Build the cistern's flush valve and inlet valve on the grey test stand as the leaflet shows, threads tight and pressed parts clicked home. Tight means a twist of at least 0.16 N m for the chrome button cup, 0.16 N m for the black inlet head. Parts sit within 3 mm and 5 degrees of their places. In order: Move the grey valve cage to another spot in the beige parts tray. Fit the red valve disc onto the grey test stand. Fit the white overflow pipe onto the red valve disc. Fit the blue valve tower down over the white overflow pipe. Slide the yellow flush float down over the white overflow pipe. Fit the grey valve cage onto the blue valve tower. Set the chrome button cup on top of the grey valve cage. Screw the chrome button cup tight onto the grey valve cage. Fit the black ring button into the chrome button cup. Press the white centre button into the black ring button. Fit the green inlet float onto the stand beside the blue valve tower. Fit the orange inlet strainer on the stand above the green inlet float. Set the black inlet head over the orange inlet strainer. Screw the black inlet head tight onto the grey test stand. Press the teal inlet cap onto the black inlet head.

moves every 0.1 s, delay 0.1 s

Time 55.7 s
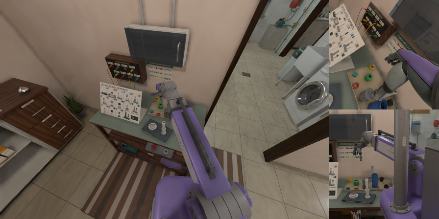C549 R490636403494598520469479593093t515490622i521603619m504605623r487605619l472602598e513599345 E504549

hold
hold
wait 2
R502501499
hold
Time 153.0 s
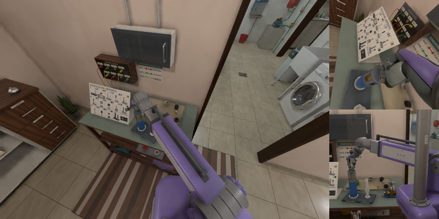C550 R451657379499600499446501584008t515536622i524560622m506558623r492529564l483531557e484611338 E504549

R501500499
R501500500
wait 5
Rt502518494i499492498m499489495r499500500l501500502
Rt504527488i498487496m499484492
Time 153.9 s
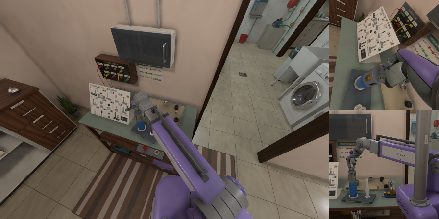C550 R451657379500600499446501584008t515536622i524559622m506558623r492529564l483531557e484611338 E504549

Rt504527487r500500499l501500501
Rt503528487i497486496m500484492
hold
Ri497485495m500486493
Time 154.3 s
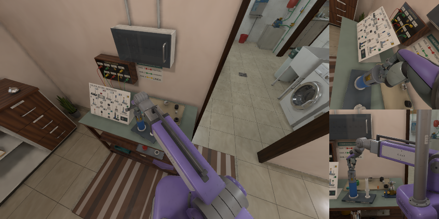C550 R451657379500600499446501584004t515537622i524559622m504555622r492529565l483531557e484611338 E504549

R501502500m501488493
R501504500t502519492i497488497m502494497l501500500
R501506500t503515493i496486495
R500507500t503519491i496483495m501499500
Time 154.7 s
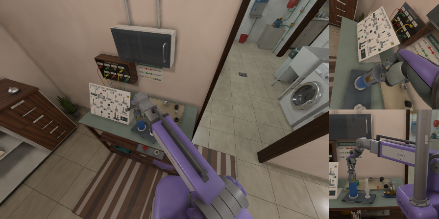C550 R451657379499600499446501584000t514540621i525561623m505546617r492529564l483531557e484611338 E504549

R500509500t503521490i495481494m500498499
R500510500t503522489i495480493m500497498
Rt504526486i496484495m500498499
hold
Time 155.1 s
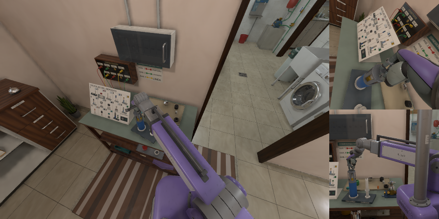C549 R450653380499600499448500585000t515540621i525561623m505545617r492529564l483531557e482607339 E504549

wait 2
R499507502t502514494i497492498m500499500
R499505502t500499500i499500500m499500500r500500499l499500500
Ri500501500m500501500r500500501l500500501
R499504501m500502500r500500501l501500500
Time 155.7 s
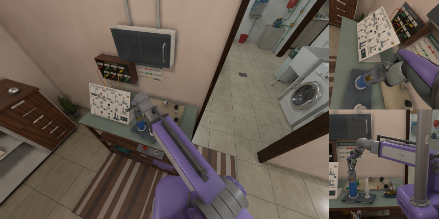C549 R450653380499600499448501585000t515539621i526562623m505544616r492529564l482531556e482607339 E504549

Rt501500500i500501500m500503501r500501500l501500500
Rt500499500i500501500m500503501r500500499
Rt500495500i500505500m500509502r499500500l500500501
Rt500489501i499507501m501520506r499500503l500500502
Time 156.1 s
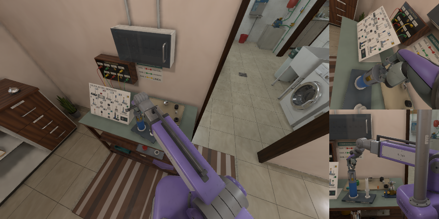C550 R451658379500600499446501584002t515538620i526563623m505545615r492529565l483531557e484612338 E504549

Rt500486501i499509500m501527507r500499506l500500508
Rt500486502i498509501m502531509r499501509l500500508
Rt500489502i498505500m503532509l500501509
R500500500i499501500m501509503r499502505
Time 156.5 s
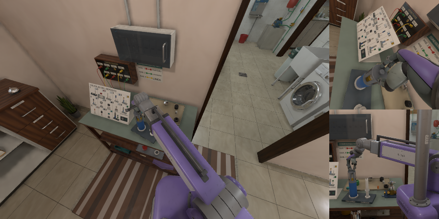C550 R451658379500600499446501584031t514526621i524572623m506572622r491530574l482531565e484612338 E504549

R501494500i499498500m501502502r500501503l500502505
R501487500t501502500i500496500m499497500r500501502l500501504
R501482499t500504499m499496499l500501503
R501486499t501513497i500494499m499494498r500500499l500500501
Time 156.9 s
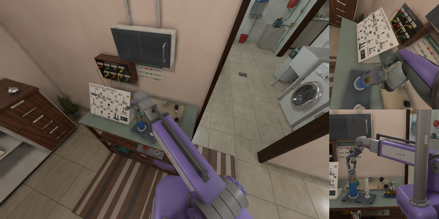C550 R451653379500600499446501584033t515523622i523569623m506573623r491531578l482532570e484608338 E504549

R501493499t500502500i500499500m500497500r500500499l500501501
Rt500501500i500499500m500499500r500500499
Rt500507498i500496499m500495499r500499498l501500499
Rt500499500i500501500m500498500r500500501l500500501
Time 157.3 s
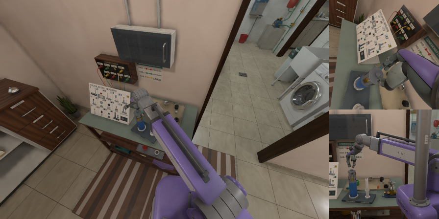C550 R451651379500600499446501584023t515529621i523566623m506569623r491531578l482532570e484606338 E504549

Rr500500501
Rt499492503i500509501m500498499r500500501
Rt499483503i498519500m499489495r500500499
Rt500474502i496528498m499476480r500500499l501500500
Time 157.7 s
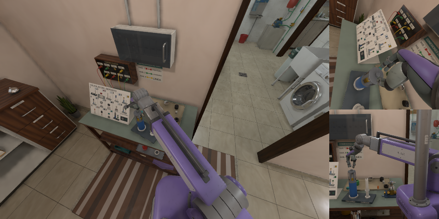C550 R451651379500600499446501584032t515522623i523575624m506564621r491531579l481532571e484606338 E504549

Rt501473500i496528496m500475471
Rt501477498i495519496m501483476
Rt500486498i496509497m501493487
Rm500497493
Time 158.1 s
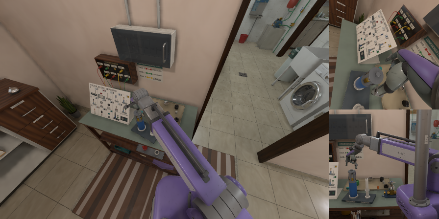C550 R451651379500600499446501584063t515492623i517603619m506538593r491531578l482532570e484606338 E504549

Rm500498494
R502500502t500501499i499499500
R506500511502500501500t500505500i499495502
R510501522504500503500t500508500i499492502
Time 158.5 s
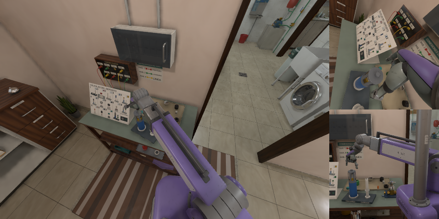C550 R452651381499600500446500584062t515492622i515602619m506536587r491531578l482532570e485606339 E504549

R515507531509500505500t500510500i500491502
R519514536514500507500t500511500i500491502
R522519537517500508500t500504500
R524522539518500508500t500504500i500496501
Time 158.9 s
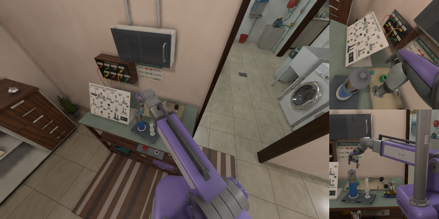C550 R458655396490598516447482583045t515503622i515591622m506536587r491531578l482532570e493615345 E504549

R526524541514500505500t500503500
R528526543510501502500
R529527543506501500500i500499500
R530527542504501499500
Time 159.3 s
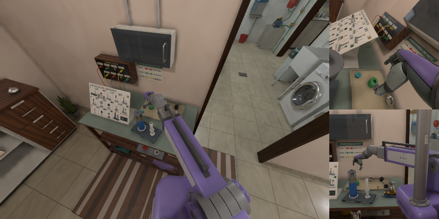C550 R468665413486594530448468579042t515506622i515589622m506536587r491531578l482532570e502627355 E504549

R531527542503501499500
R532527541503501499500
R533528539503500498500
R534528538502500498500
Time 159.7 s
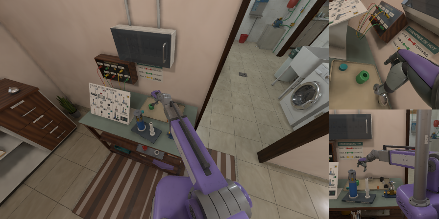C550 R480676431488594533448466578041t515506622i515588622m506536587r491531578l482532570e511637370 E504549

R533527536496501496500
R532526534489501495500
R530524531484500494500
R527522527482500494500
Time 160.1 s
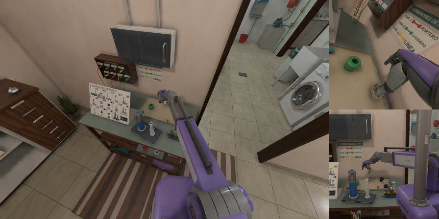C550 R493687445494598521446479582041t515506622i515588622m506536587r491531578l482532570e519642389 E504549

R525522525483501495500
R524524523485501496500
R517524515491500498500
R509521507
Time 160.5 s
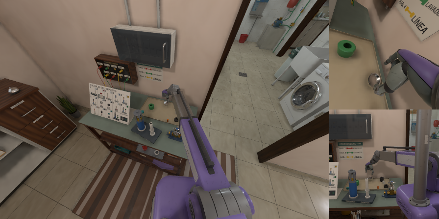C550 R502697453499600500446499584041t515506622i515588622m506536587r491531578l482532570e524645407 E504549

R504513501
hold
R501500499500500500500
R500500499
hold
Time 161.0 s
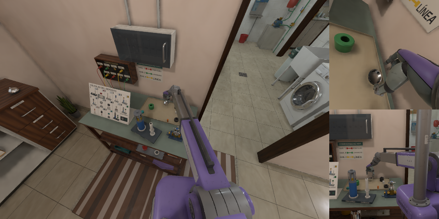C550 R503700454499600500446500584041t515506622i515588622m506536587r491531578l482532570e525648408 E504549

hold
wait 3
R501511498
R501522498
R501525498500500499500
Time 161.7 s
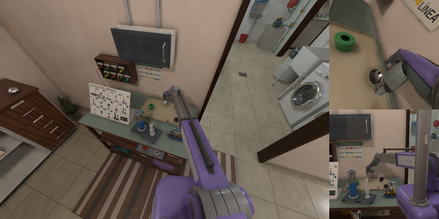C550 R503705454499600500446500584041t515506622i515588622m506536587r491531578l482532570e525652408 E504549

R501520498
R500512498
hold
hold
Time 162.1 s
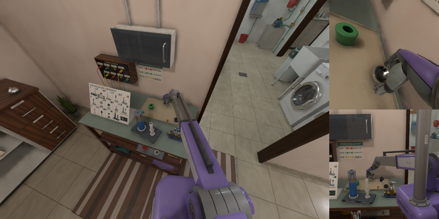C550 R502710453500600500446500584041t515506622i515588622m506536587r491531578l482532570e524656407 E504549

R501500499i500491501
Rt500503500i500488501
hold
Rt500503500
Ri500497500
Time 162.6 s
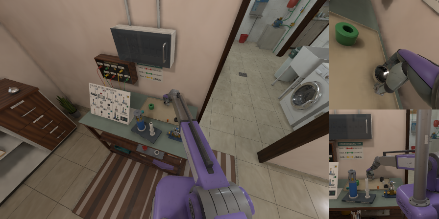C550 R503710453500600500446500584032t515509622i516577623m506536587r491531578l482532570e524656407 E504549

Rt500502500i500495500
Rt500504500i500494500
Rt500505500
Rt500505499i500495499m500500499r500500499
Rt500506499i500493499m500498496r500499496l501500497
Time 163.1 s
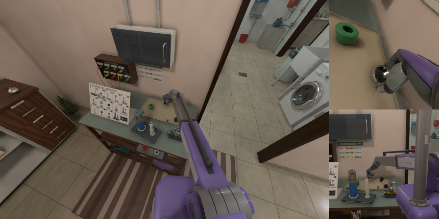C550 R503710453500600500446500584029t515512622i515574623m506536586r491531578l482532570e524656407 E504549

Rl501499496
Rm501498496r500499496
Rm501498496r500499496l501499496
hold
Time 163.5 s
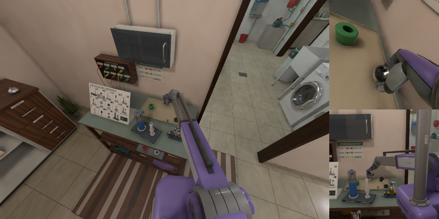C550 R503710453500600500446500584026t515513622i515574623m507534581r492530573l483531565e524656407 E504549

Rm500499496r500499496
hold
R501495499
R500485498m500500499r500500497l501501500
R495476494503499501500
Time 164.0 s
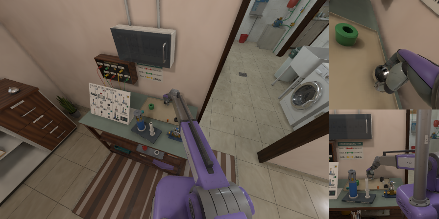C550 R503708453500600500446500584026t515513622i515574623m507533578r492529571l483531563e524654407 E504549

R487471486508498502500
R481470479513498503500
R480472477516497504500
R479474476517496504500
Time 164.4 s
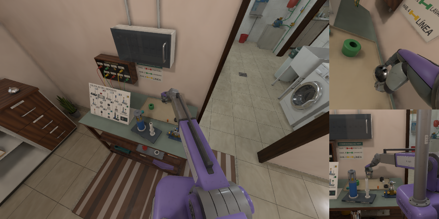C550 R496696447497599516444485581026t515513622i515574623m507533577r492530570l483531562e521647394 E504549

R478474474518496504500
R475472471515495504500
R473470469509493502500
R472468468503492501500
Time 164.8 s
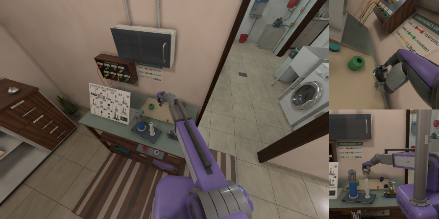C550 R485684437491593534439467572026t515513622i515574623m507533577r492530570l483531562e516643377 E504549

R471467466500491500500t498504499
R472467465499491499500
R473467464499491499500
R474468463498491499500
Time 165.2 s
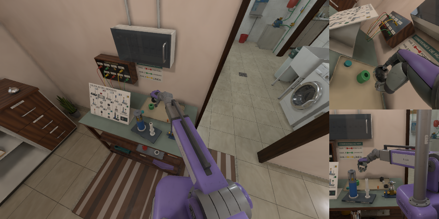C550 R474670422488594533430468564026t514513622i515575623m507533577r492530570l483531562e510631366 E504549

R475468463498491499500
R475469462498491499500
R476469461498491499500t501504499
R477470461495492498500
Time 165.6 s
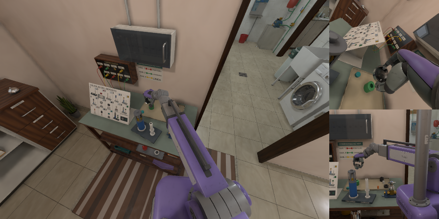C550 R463657407486595529422471556026t514513622i515575623m507533577r492530570l483531562e504620356 E504549

R478471462490493495500
R479474463486494493500
R481477465484495492500
R483483465485496493500
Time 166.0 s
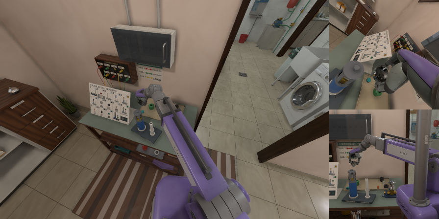C550 R455646391493599513416487552026t515513622i515575623m507533577r492530570l483531562e495606351 E504549

R484490465487497494500
R488501472491498495500
R494511484
R499513495
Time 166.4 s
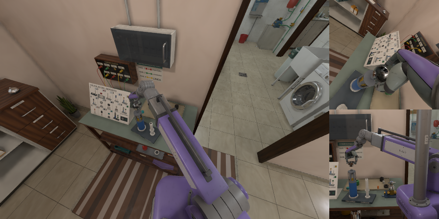C550 R450646380500600501414500551026t515513622i515575623m507533577r492530570l483531562e489602347 E504549

hold
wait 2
R501501499
hold
hold
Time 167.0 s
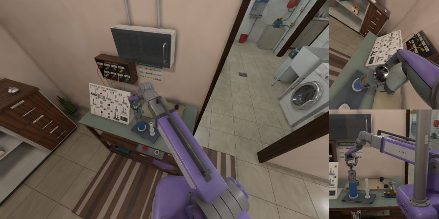C550 R450648379500600500414500551026t515513622i515575623m507533577r492530570l483531562e489604347 E504549

hold
R501501500
R500503501
R499505501500499499500
R499506500
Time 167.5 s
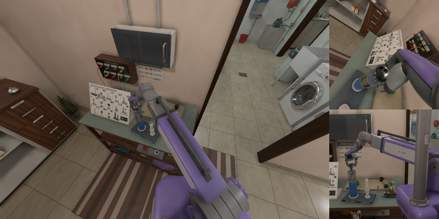C550 R450649380500600500414500550026t515513622i515575623m507533577r492530570l483531562e489604348 E504549

R500506500500500500500
R501506499
R502505499
hold
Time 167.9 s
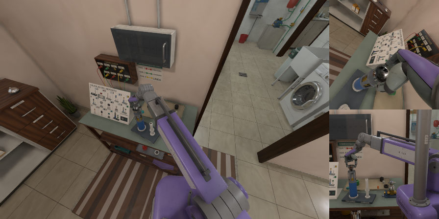C550 R449651380500600500414500550026t515513622i515575623m507533577r492530570l483531562e488606348 E504549

R501501500
hold
hold
Rt499503499i501494500
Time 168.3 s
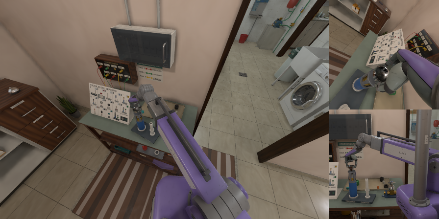C550 R449651380500600500414500550026t515513622i515575623m507533577r492530570l483531562e488606348 E504549

Rt500501500i501498500r500500499l500500501
Rt500499500i500500499r500500501l500500501
Ri499500500r499500500l501500500
Rt500499500i499501500r500500499l501500500
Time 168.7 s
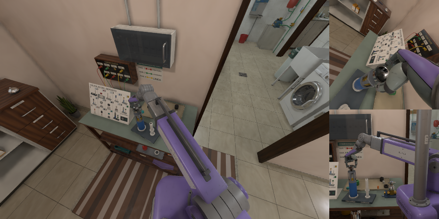C550 R449651380500600500414500550028t514511623i515576623m507533577r492530571l483531562e488606348 E504549

Rt500499500i500501500r500500499
Rt500497500i500503500
Rt500496499i500506500m500501503r500500502l500500502
Rt500498499i500506500m499502506r500501503l499501506
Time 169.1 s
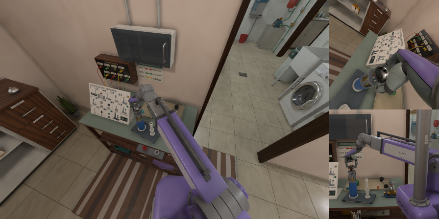C550 R449651380500600500414500550033t514508622i515580623m507533578r492530571l483531562e488606348 E504549

Rt500501500m499502507
Rt500503500r500501503l500501506
Rt500503500m500501503r499501503
Rm500501503
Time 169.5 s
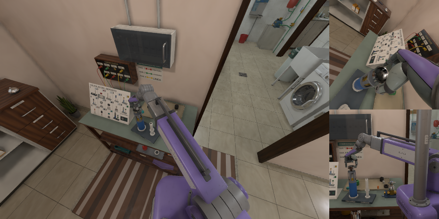C550 R449651380500600500414500550034t514510622i515583623m506535585r491531577l482532569e488606348 E504549

Rm500501502r500500502l500501502
Rr500500501
hold
R502502499t501501500
R503503499
R503503498
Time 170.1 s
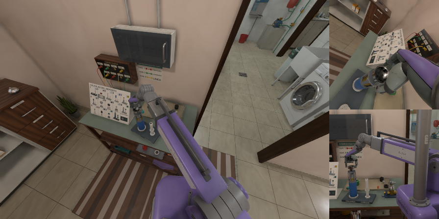C550 R450652380500600500414500550033t515511622i515583623m506536587r491531578l482532571e489607348 E504549

hold
R501501499
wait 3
R501500500500500501500
hold
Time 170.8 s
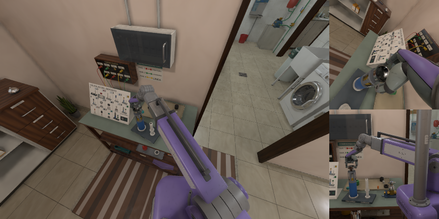C550 R450652380500600500414500550033t515511622i515583623m506536587r491531578l482532571e489607347 E504549

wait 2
Rt500503500i500497500
Rt500505500i500495500
Ri500495500
Rt500498500i500495500
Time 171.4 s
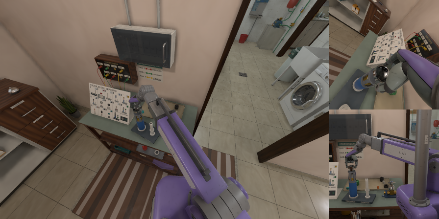C550 R450652380500600500414500550029t515514622i515579623m506536587r491531578l482532571e489607348 E504549

Ri500495500
Ri500495500
Rt500504500i500497500m500500499r500500498l501500499
R501501499m500499497r500499496l501499497
Rt500505500i500496500m500499496r500499496l501499496
Ri500495500m500499496r500499496
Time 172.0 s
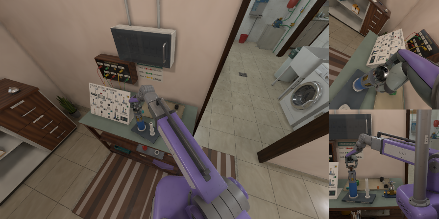C550 R450652380500600500414500550028t515513622i515577623m506535585r491531576l482532568e489607347 E504549

Rm500499497r500499496l501500498
Rm500499497
Rl501500499
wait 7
Rt500502500i500499500m500501502r500500502l500500502
Rt500498500i500504500m500501503r500501503l500501503
Rt498497500i502504500m500502504r500501504l500501504
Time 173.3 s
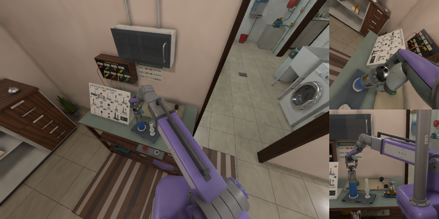C550 R450652380500600500414500550028t515513622i515577623m506535581r492530574l482531566e489607348 E504549

Rt491497500i509502500m500502504r500501504l500501503
Rt483501500i516498500m500502504r500501503l500501503
Rt480506500i519493500r500501503
Rt486508500i514492499m500501503l500501502
